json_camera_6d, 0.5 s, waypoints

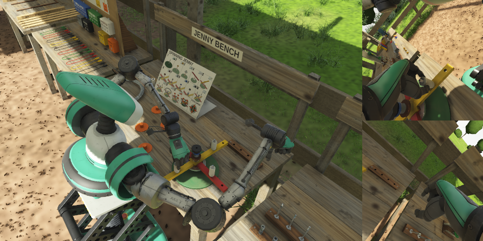R 365 134 1044, 0 74 67, 73 -46 51, 27, tips 15 18 125, 15 75 125, 6 44 74, -10 40 66, -22 39 60. L -18 204 1199, 3 75 66, -38 -60 70, 10, tips 17 -28 124, 16 -61 126, 7 -45 63, -10 -43 56, -22 -42 51. Base. Camera 1081, 0 -74 -67
{"right": {"position": [0.365, 0.134, 1.044], "rotation": [-0.688, -0.484, 0.541, 0.726, -0.462, 0.509], "gripper": 0.027, "thumb": [0.015, 0.018, 0.125], "index": [0.015, 0.075, 0.125], "middle": [0.006, 0.044, 0.074], "ring": [-0.010, 0.040, 0.066], "little": [-0.022, 0.039, 0.060]}, "left": {"position": [-0.018, 0.204, 1.199], "rotation": [-0.926, 0.268, -0.267, -0.377, -0.602, 0.703], "gripper": 0.010, "thumb": [0.017, -0.028, 0.124], "index": [0.016, -0.061, 0.126], "middle": [0.007, -0.045, 0.063], "ring": [-0.010, -0.043, 0.056], "little": [-0.022, -0.042, 0.051]}, "base": [0.000, 0.000, 0.000]}

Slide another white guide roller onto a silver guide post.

{"right": {"position": [0.365, 0.134, 1.043], "rotation": [-0.688, -0.484, 0.541, 0.726, -0.463, 0.508], "gripper": 0.027, "thumb": [0.015, 0.018, 0.125], "index": [0.015, 0.076, 0.126], "middle": [0.006, 0.044, 0.074], "ring": [-0.010, 0.040, 0.066], "little": [-0.022, 0.040, 0.059]}, "left": {"position": [-0.018, 0.205, 1.200], "rotation": [-0.925, 0.269, -0.266, -0.378, -0.602, 0.703], "gripper": 0.000, "thumb": [0.018, -0.039, 0.121], "index": [0.017, -0.050, 0.122], "middle": [0.007, -0.045, 0.063], "ring": [-0.010, -0.043, 0.056], "little": [-0.021, -0.041, 0.051]}, "base": [0.000, 0.000, 0.001]}
